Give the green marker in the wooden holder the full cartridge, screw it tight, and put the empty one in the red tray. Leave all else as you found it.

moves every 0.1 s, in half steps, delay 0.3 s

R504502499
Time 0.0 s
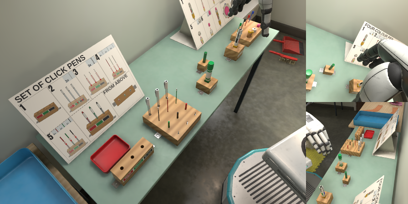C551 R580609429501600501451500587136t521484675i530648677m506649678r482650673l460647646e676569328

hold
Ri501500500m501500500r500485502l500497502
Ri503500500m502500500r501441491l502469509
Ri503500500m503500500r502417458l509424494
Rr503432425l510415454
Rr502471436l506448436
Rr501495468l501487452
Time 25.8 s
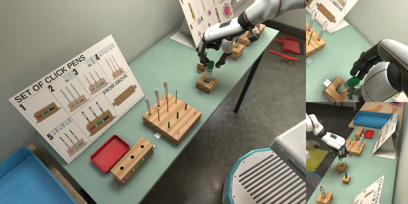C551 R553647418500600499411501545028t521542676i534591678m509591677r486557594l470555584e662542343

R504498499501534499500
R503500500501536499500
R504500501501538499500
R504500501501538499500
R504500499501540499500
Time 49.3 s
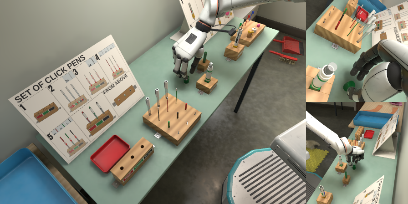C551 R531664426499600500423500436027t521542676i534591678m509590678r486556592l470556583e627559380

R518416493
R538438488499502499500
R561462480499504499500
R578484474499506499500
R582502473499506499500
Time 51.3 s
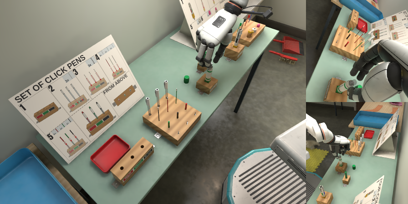C551 R553647418500600500419500441026t521543676i534590678m509590678r486557594l470555584e645548365

Rt500503500i500496500m500495500
Rt500503500i500496500m500495499
Rt500503500i500496500m500495499
Rt499503500i500496500m500495500
Rt499503500i500496500
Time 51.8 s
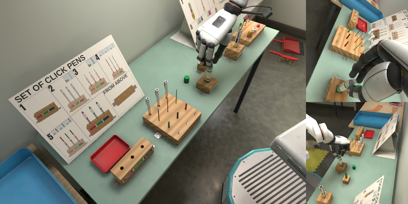C551 R553647418500600500419500441012t522549676i534583678m509580678r486557594l470555584e645548365

Rt500499500i500495500m500497500
Rt500501500i500499500m500499500
Rt501506498i499499499m500498499r499501498l501500498
Rt501509498r500500496l501501496
R504498499t501506498r500500496
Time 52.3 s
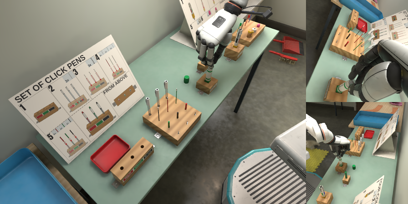C551 R553647418500600500419500441005t521550677i534577678m509575678r486557594l470555584e645548365

R504488499t500506499i499497499m500497499r500500496l501501496
R504480499t500505499i499496499r500500496l501501497
R506474500r500501496l500501497
R507474499r500501496l500501497
R507482499
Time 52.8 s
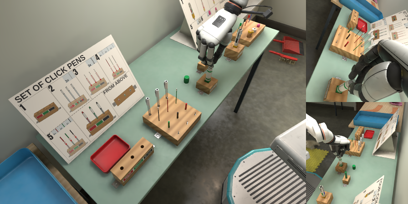C551 R553646418500600500419500441004t522552676i534579678m509575678r486557589l470556580e645547365

Rr499501497l500501497
hold
R503502500
Rr500502499
hold
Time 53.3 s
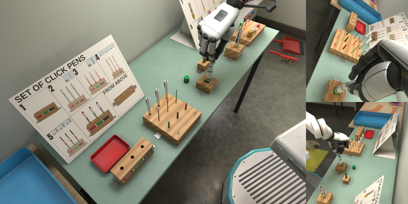C551 R553641418500600500419500441004t522552677i533579678m509575678r486558583l469558575e646547364

R504490499
R504476499
R504452499
R506426500
R500414494499502501500
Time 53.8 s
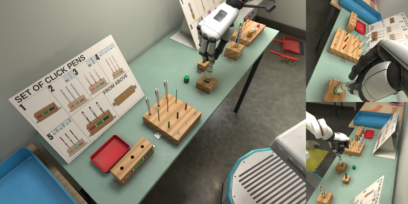C551 R553640418500600500419500441004t522552677i533579678m509575678r486560582l469559574e646547363

R490422487497504500500t500507498m500497498r500501499
R468446473494506497500t500508498i500496499m500496498l500501499
R444472457493512496500r499501498
R424488442492516494500
R419492437490516496500m499496498
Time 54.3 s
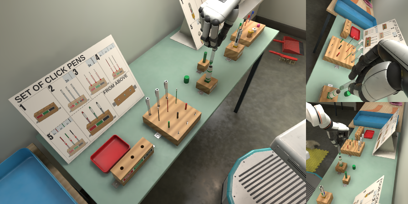C551 R551622417500600500418499442004t522552677i533579678m509575678r486560581l469559574e648546360

R419492434490518496500
R419494434490518498500
R417494435490518498500
R416494434489518500500
R416494434490518501500
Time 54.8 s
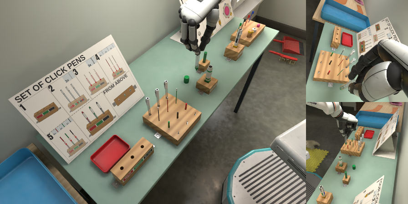C551 R532617402506599491411501454003t522553677i534578678m509575678r485561580l469560573e642547360

R419494434490520501500
R419494434490520501500
R419494434490518501500
R419496434490518501500
R422500434489518503500
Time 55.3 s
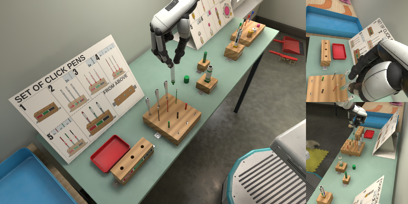C551 R508615384507598481405501470002t522553676i534578678m509574678r485561580l469560573e631550360

R423508433489518503500
R425518431489518503500
R427530431489518503500
R433544431489516503500
R440558433491514503500
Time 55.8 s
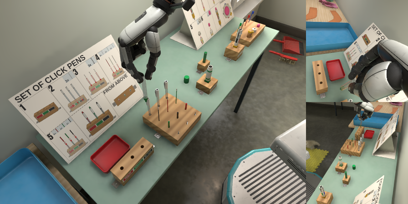C551 R483615363505595469401501487002t522553676i534578678m509574678r485561580l469560573e615558358

R447570437491514503500
R457578441493512504500
R467588446493508504500i498495498l500500499
R474592450493506504500
R481594457496506504500
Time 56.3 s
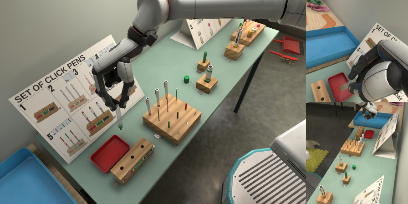C551 R466626347502592461400502499002t522553676i534578678m509574678r485561580l469560573e606565355

R488578467497506503500
R493556476497504503500
R499532487
hold
R506502497t499506498i499496499m500498499l501500500
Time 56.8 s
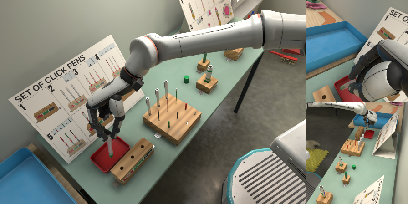C551 R458649334499590457400501504002t522553677i533578678m508574678r485561580l468560572e599571351

Rt499505498i500497499l501500501
Rr500500501l501499501
R501504499t499504499m500499500l501499502
R493514496500502500500i499498499r500499502
R490524496t500504499r500499502l501499502
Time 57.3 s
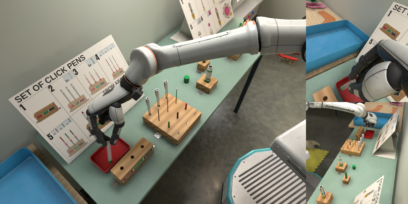C551 R457653333498590456400500505003t521553676i534578678m509575678r485561580l468560572e598572351

R493532496499502501500r500499502l501499502
R501530501t500503499m500498499r500499502l501499502
R506526509
R507520518
R508518523
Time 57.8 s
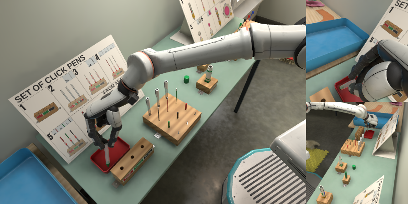C551 R454658332498590456400501507003t521552676i534579678m509575678r486560583l469558575e595575351

R508518523
R508522520
R508522517m500499499
R508520514r500500501l501500501
R507512510
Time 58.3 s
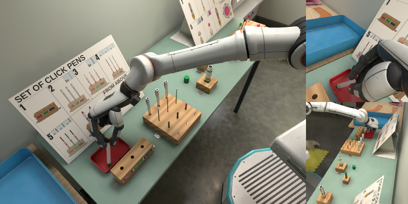C551 R454664337497590456400500507004t521552676i534578678m509575678r486559584l469557576e594577353

R507506504l501500501
hold
hold
hold
Rt501502500i500499500
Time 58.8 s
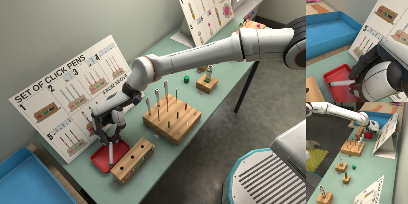C551 R454668341497590456400500507003t520552676i534578678m509574677r486559585l470557577e593579355

Rt500499500i501500500
Ri500501500m500501500
R506498497t500498500i500502500m500502500
Rt500497500i499503500m500503500
Rt500495500i500505500m500507500r500499502l500500502
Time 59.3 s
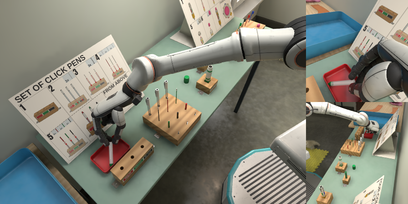C551 R454668341497590456400500507003t520552676i534579678m509574677r486559585l470557577e593578355

Rt501490500i500510500m500514500r500498504
Rt501493500r500498505l500500504
Rm500508501r500498504
Rr500500503
R506494497r500500503l500500502
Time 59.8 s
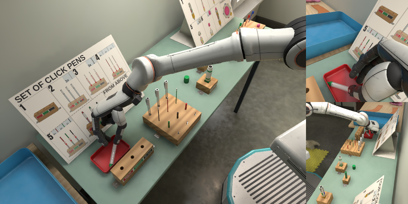C551 R454668341497590456400500507017t520546676i534585678m509583677r486558587l469557579e593578355

R506484497
R507470499
R507454499t500501500l501499501
R508432500
R510410502l501499501
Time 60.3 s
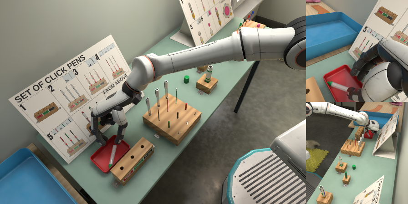C551 R454666341497590456400500507028t521542676i534590678m509590678r486557593l469557583e594577355

R517398512503498500500
R529398522504498499500
R541412536506496500500
R555432550507496499500
R566456564507494499500
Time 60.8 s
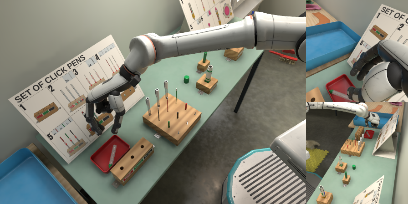C551 R456647342497590457400500507027t521542676i534590678m509591678r486557594l470556584e598572354

R571472573508494500500
R574488576510494499500
R577496576509494497500
R578500577509494497500
R577504579510494499500
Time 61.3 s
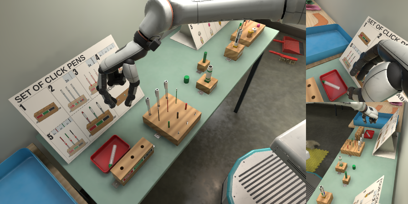C551 R469631358497593463400499504027t521543676i534590678m509591678r486557594l470556584e611561357

R577506579511494497500
R578508577511492497500
R577508576510492499500
R577508579510494499500
R578508580511494497500
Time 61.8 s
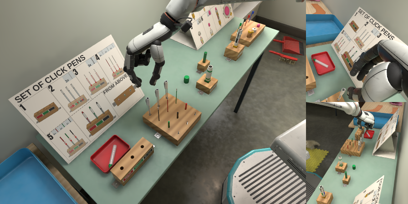C551 R491631382499596472400499499027t521543676i534590678m509591678r486557594l470556584e625553361

R578510577510494496500
R577510579510494499500
R577510579510494499500
R580508579510494499500
R578510577510496499500
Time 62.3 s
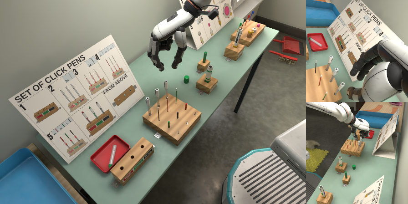C551 R511633404500598481400499494027t521543676i534590678m509591678r486557594l470556584e634550364

R578510577510496499500
R578508577510494499500
R580508579510494499500
R577510579510494499500
R573518574510496499500
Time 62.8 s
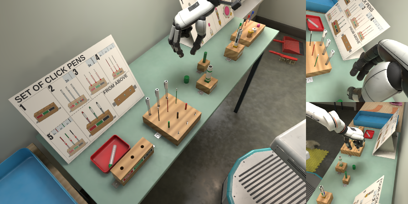C551 R529635424499599489400498490027t521543676i534590678m509591678r486557594l470556584e640549366

R570532569510496499500
R556554552507496499500
R532576530
R518580513
R508564503
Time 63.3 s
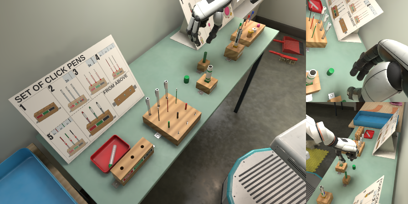C551 R548639445499600498401499486027t521543676i534590678m509591678r486557594l470556584e644550371

R506544500503500500500
R504532499
R504520499
hold
hold
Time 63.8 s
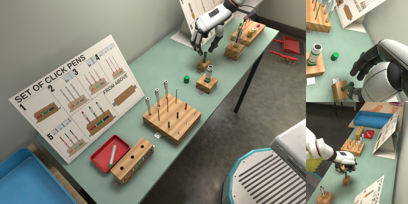C551 R552657450500600499401500484027t521543676i534590678m509591678r486557594l470556584e641553377

hold
R510500499t500504500i500495500m500495500
R513500499
Rt500504500i500495500m500495500
R506500500t500504500i500495500m500495500
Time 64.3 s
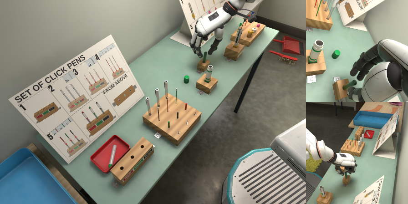C551 R552659450500600500401500484027t521543676i534590678m509590678r486557594l470556584e641553378

Ri500495500m500495500
Rt500504500i500495500m500495500
Rt500504500i500495500m500495500
Rt500504500i500494500m500495500
Rt500504500i500494500m500494500
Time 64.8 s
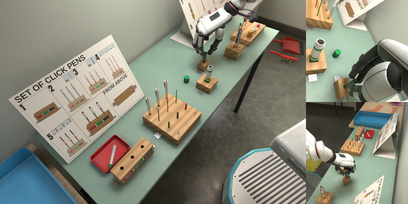C551 R553659450500600500401500484010t521550676i534581678m509581678r486557594l470556584e642553378

Rt500502499i499499499m500499499
Rt500506498i499499498m500498498r500501498l500500499
Rt501510497i499497498m500497497r500500496l501500496
Rr500500496l501501496
Ri499495499m500495498r500500496l501501496
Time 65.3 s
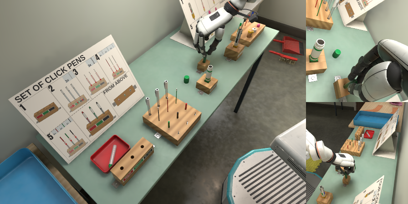C551 R553659450500600500401500484005t521551677i534577678m509577678r486557594l470556584e642553378

Ri498494498r500500496l501501497
R504498499r500501496l501501497
R504488499t501509497r500501496l500501497
R504476499
R504454499r500501496l500501497
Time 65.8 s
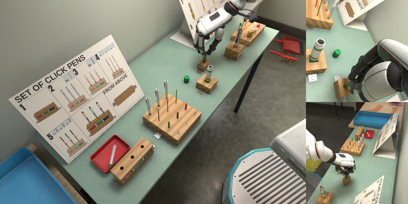C551 R553659450500600500401500484002t522553676i534577678m509577678r486557586l470557578e642553378

R506436497
R506416497r499501497l500501497
R504406496500498500500
R504408484499494499500r499502498
R503418469499488499500
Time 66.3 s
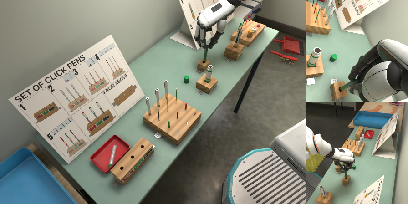C551 R553647450499600500401499484002t522553676i534577678m509577678r486558582l470559574e643551375

R501440443499480499500
R502464422499472499500
R501484409499468499500
R501496409497468500500
R501504424497472500500
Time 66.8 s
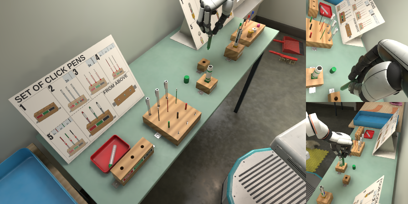C551 R553626441500600501404500473002t522553676i534577678m509577678r485560580l469559572e647548368

R502504442497478500500
R503502460497484500500
R505502473497488500500
R504502484
hold
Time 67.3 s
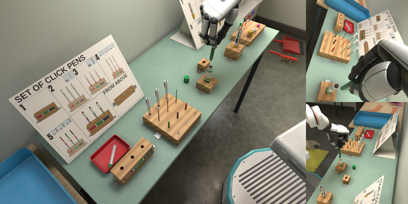C551 R553625421499600501413500450002t522553676i534577678m509577678r485560580l469559572e649545360

R504502499497500500500
hold
hold
R504508499
R504516499
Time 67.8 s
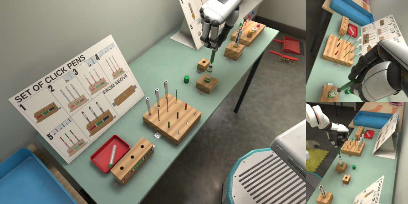C551 R553625418500600500415500447002t522553676i534577678m509577678r485560580l469559572e650545359

R504522499
R504522499
R506522500
R506524500
R506528500
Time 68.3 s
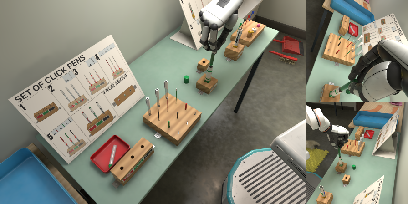C551 R553630418500600500415500447002t522553676i534577678m509577678r485560580l469559572e649546360

R506536500
R506542500
R506548500
R507546499
R506536497
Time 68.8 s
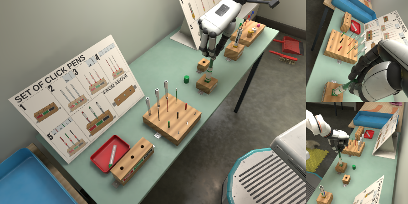C551 R553637418500600500415500447002t522553676i534577678m509577678r485560580l469559572e648546361

R506524500
R504516499
R504510499
hold
hold
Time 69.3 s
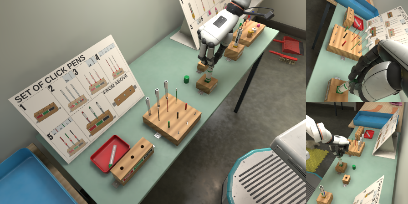C551 R553647418500600500415500447002t522553676i534577678m509577678r485560580l469559572e646547363

Rt500507498i499496499m500497499r500501499
Rt500502500i500499500m500499500
Rt500499500i500501500m500501500r500499500
Rt500499500m500501500r500499500
Rt500498500i500502500m500502500
Rt500498500i500502500m500503500
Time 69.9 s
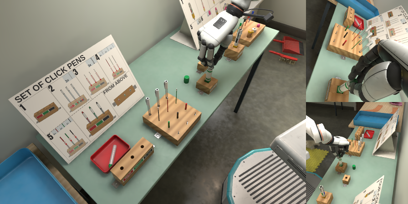C551 R553648418500600500415500447003t521553676i534577678m509577678r486560579l469559572e646547364

Rt500495500i500509500m500508500r500500502l500499502
Rt500489500i500513500m500515499r500499506
Ri500512500m500512500r500499505l501497507
Rt500494500r500498509l501499505
Ri500502500l501499503
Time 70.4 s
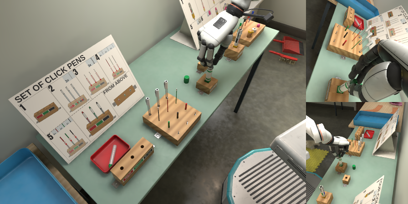C551 R553648418500600500415500447011t521549676i534582678m509581678r486559580l469559573e646547364

Rr500499506l501498504
R506498500l501498504
R506490500r500500502
R504480501l500500502
R503468500l500501502
